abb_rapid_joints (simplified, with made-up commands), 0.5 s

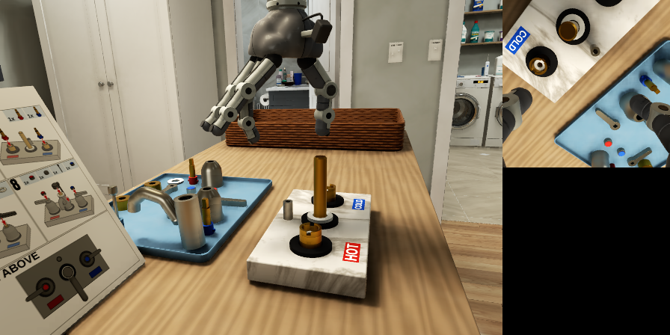R joints 48 19 53 119 -34 56 -46, 525 0 1019, 2 3 -100, 67 74 3, 105, tips 0 -70 176, 30 125 157, 0 58 178, -30 122 159. Torso joints 778. Base. Camera 327 537 1117, 43 -86 -28, -90 -43 -5
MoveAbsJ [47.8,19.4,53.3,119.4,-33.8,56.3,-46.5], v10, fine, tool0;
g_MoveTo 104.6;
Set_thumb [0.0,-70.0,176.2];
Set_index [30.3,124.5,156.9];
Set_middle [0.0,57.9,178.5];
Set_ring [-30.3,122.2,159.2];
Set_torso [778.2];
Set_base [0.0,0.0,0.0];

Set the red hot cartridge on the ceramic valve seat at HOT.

MoveAbsJ [44.0,26.2,49.4,111.7,-39.9,60.0,-49.9], v100, fine, tool0;
g_MoveTo 67.4;
Set_thumb [0.0,-53.0,176.3];
Set_index [30.3,125.0,156.5];
Set_middle [0.0,35.7,178.4];
Set_ring [-30.3,124.8,156.8];
Set_base [0.1,0.0,0.0];
